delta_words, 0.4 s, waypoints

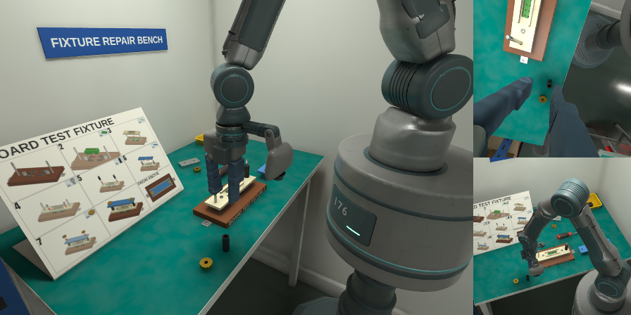R -12 338 506, -1 100 1, 83 1 -55, 35. Base. Camera 483, 0 43 90, 100 0 0

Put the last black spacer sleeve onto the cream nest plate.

R left 6 down 2 near 30 tipnear 1 B500500500
